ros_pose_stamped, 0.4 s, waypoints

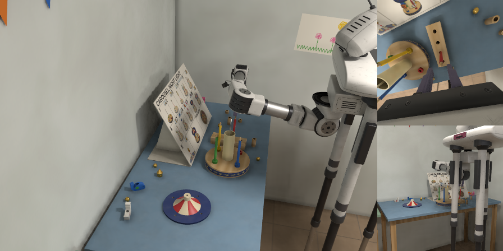R 626 -273 1001, 0 10 -100, -14 -99 -10, 34. Base. Camera 508 1432 1912, 18 -84 -51, -97 -23 3
pose: {position: {x: 0.6264, y: -0.2729, z: 1.0005}, orientation: {x: -0.996, y: 0.069, z: 0.002, w: 0.048}}
gripper: {position: 0.0337}
base: {forward: 0.0000, left: 0.0000, turn_left: 0.000}

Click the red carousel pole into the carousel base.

pose: {position: {x: 0.6296, y: -0.2702, z: 0.9349}, orientation: {x: -0.997, y: 0.068, z: -0.001, w: 0.047}}
